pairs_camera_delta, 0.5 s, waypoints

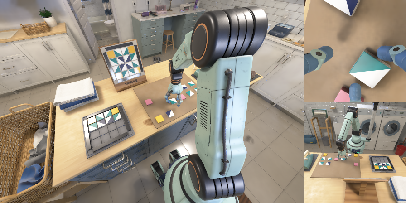R 159 -1 713, 11 77 62, -38 -55 74, 66, tips 0 -41 147, 35 20 147, -35 20 147. Base. Camera 601, 0 -61 -79

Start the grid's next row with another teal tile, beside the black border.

position x=+0 y=+0 z=+0 grip=-27 thumb thumb_x=+0 thumb_y=+0 thumb_z=+0 index index_x=-18 index_y=-11 index_z=+0 middle middle_x=+19 middle_y=-11 middle_z=+0
